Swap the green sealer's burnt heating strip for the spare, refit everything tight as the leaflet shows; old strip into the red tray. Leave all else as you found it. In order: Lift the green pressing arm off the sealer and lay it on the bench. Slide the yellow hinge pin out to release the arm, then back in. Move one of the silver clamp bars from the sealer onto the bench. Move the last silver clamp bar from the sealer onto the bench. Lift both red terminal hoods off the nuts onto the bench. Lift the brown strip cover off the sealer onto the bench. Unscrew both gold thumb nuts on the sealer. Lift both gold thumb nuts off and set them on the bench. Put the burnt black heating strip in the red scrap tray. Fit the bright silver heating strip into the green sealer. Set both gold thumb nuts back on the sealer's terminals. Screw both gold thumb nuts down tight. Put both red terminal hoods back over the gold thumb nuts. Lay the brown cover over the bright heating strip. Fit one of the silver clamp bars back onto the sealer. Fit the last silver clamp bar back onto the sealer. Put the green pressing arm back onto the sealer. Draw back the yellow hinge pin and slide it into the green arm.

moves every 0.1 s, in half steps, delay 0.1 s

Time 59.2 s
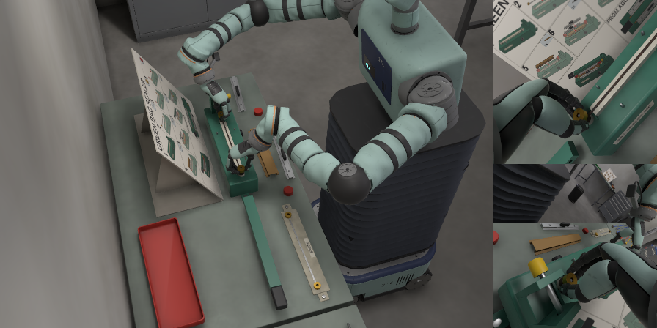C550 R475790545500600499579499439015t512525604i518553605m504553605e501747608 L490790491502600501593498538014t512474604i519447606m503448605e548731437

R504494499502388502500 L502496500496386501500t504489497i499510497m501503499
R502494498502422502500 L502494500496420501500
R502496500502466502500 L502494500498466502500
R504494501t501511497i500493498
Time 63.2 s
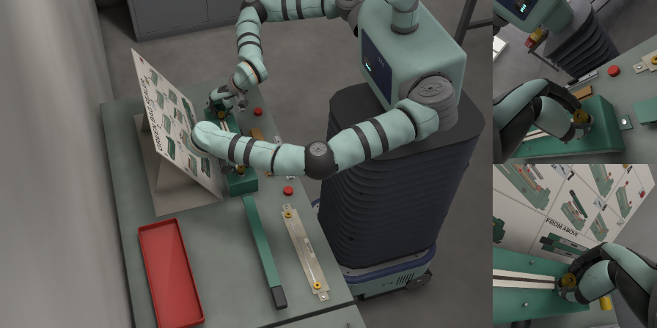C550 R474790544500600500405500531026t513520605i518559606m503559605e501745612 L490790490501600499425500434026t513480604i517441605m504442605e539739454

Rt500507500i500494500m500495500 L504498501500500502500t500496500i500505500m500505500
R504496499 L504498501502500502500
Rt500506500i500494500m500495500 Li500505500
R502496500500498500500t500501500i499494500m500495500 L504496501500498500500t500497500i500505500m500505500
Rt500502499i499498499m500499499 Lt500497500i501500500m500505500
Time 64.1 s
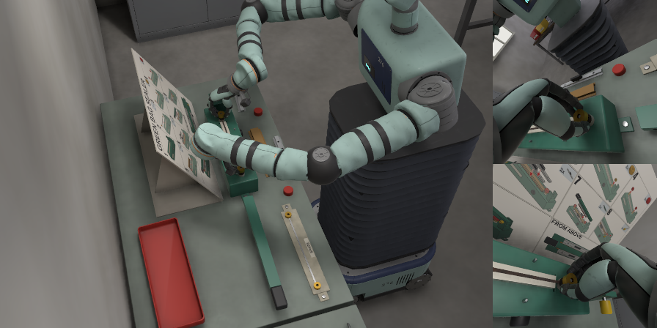C550 R475790544502600500400502506014t514526605i518553605m503553605e505748620 L491790491500600499446499416017t512477604i518447606m504448605e544742444

R504496502500386502500 L504496501502386502500t502491498m500502499
R502496502498384500500m501496498 L502496500502386502500t503490498i500506498m500503499
R502496502498386500500t499510497 L502496500502386500500
R500496502498388502500 L502496500502388502500t503491498i500507498
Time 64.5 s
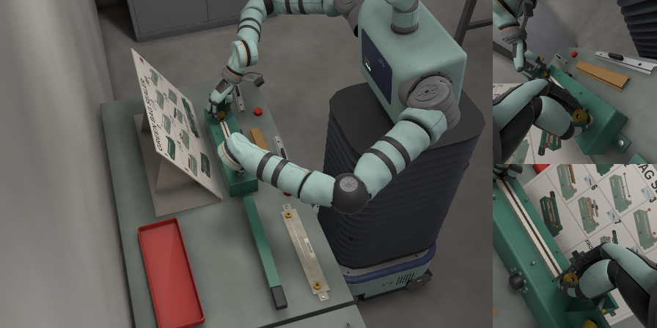C550 R475790544501600501431502428013t514527604i518553606m503554605e510747633 L491790491500600498528498404015t511475604i518447605m503448605e558741428

R500496502498390500500 L502496500502390502500
R500496500498392500500 L504496501502392502500
R500496500498392500500 L502496502502392502500
R500496500498388498500 L502496502502390502500
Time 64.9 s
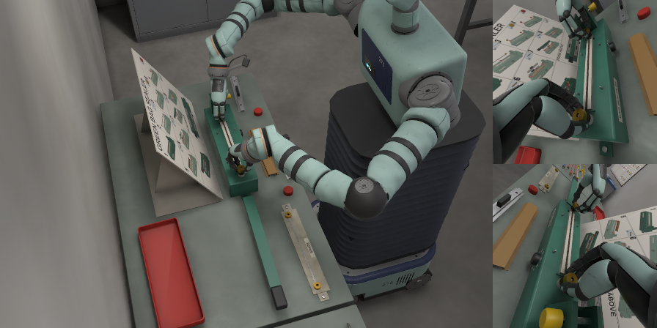C550 R475790545500600501496501400014t514527605i518553606m504554605e509747631 L491790491501600499585499447015t512474604i518446606m503447605e560736425

R502494498498386498500 L502496500502386502500
R502494498498386500500 L502496500500384502500
R502496498500386500500 L502496500500386500500
R502494498502384500500 L502496500500386500500e433468582
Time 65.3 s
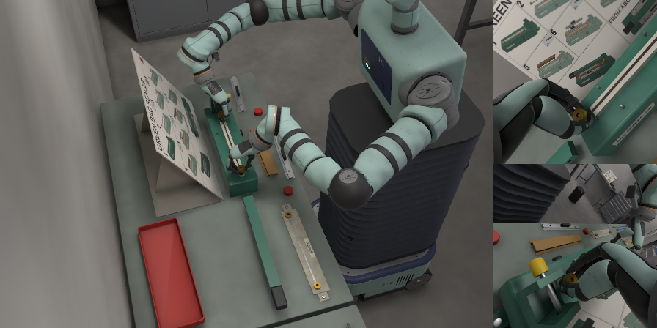C550 R475790545500600500573500431014t514526605i518552606m504553605e503747614 L490790491500600500596499529015t512474604i518447605m503448605e552737433

R502494496500388500500 L502496500498388502500
R502494496500424500500 L502494500496424501500t503492498
R504494497502470502500t498512496m500497499e500498466 L502494500496470499500
L502494500498494500500
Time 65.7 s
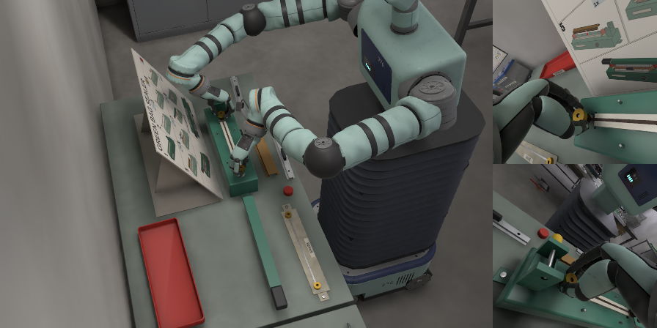C550 R474790545501600499600499499014t514526605i518552606m504553605e499742595 L490790491499600501550500586015t512475604i518447605m503448605e540729449

Lt503495498i499505498m500501499
Rt498510497i499494498m500498499 Lt503496499i499504499
Rt499504499i500497499m500499500 Lt501498500i500502500m500501500
R504494499500504500500t500499500i500501500m500501500 L502496500500504500500t499500500i501500500m500500501
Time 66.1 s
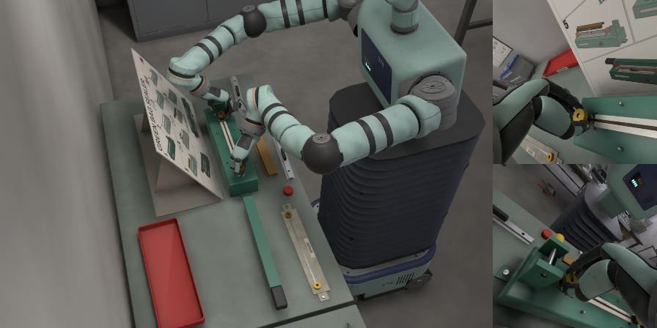C550 R474790545500600500600500502014t514526605i518552606m504553605e500743594 L490790491500600500548500588016t513475604i518447605m503448605e540728450

R504492497500540500500t500499500i500501500m500501500 L504498501500540500500t500501500i500499500m500499500
R506488497500584500500t500499500i500502500m500502500 L504498501500586500500t500501500i500498500m500498500e540542437
R506486499500608500500t500498500i500502500m500503500 L504498501500608500500t500502500i500498500m500497500
R504488499500614500500t500496500i500505500m500505500 L504496501502612500500t500504500i500497500m500496500
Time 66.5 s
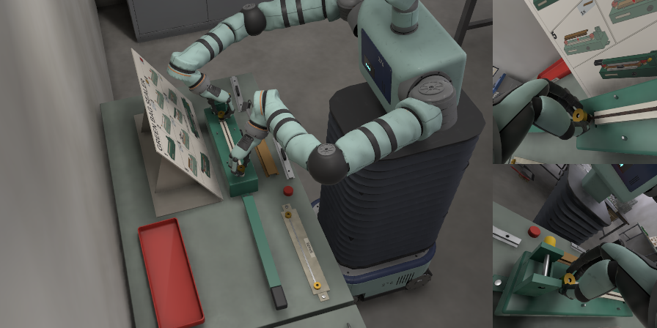C550 R475789544500600500595500470019t514523605i518554606m504555605e500745602 L490790491500600500574500568018t512476604i518445606m503446605e544733443

R502492500500614500500t500497499m500503500 L504496499502614500500t500503500
R502494500498614500500 L504498499500616500500i500498500m500497500
R502496500498614500500 L502498498500614502500
R502498500498610500500t499500500i499500499 L502496498502610500500
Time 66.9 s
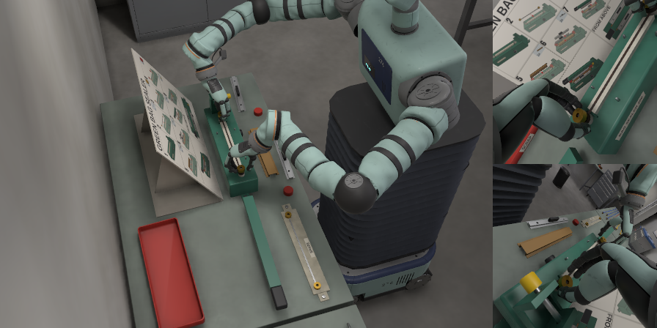C550 R475788544500600501529501404027t513520604i518559606m504558605e508749627 L491790491501600498597499477025t512480604i518442606m503442605e559737426

R502500500498608500500 L500496498502608500500
R502504500500608500500 L498496498502608500500
R502504500500610500500e502504502 L500498500502610498500
R502506500500612502500 L502496500502612498500
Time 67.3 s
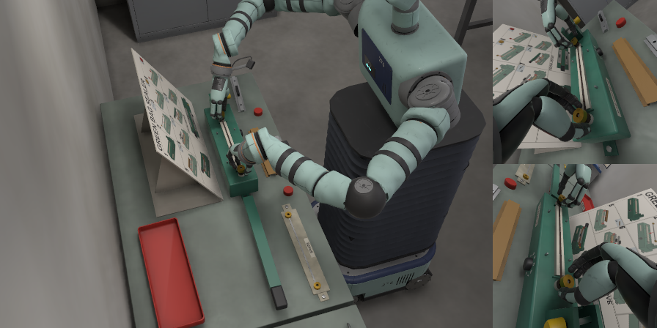C550 R475789544501600501458501409026t513520604i518559605m504558605e510747633 L491790490500600498558499418026t512480604i518442606m503441605e559738426

R500504500500614502500 L502496500502614500500
R500498500500616502500 L502496500500616500500
R500496502502616502500 L502496502500616500500
R500496502502614500500 L502496502498614500500
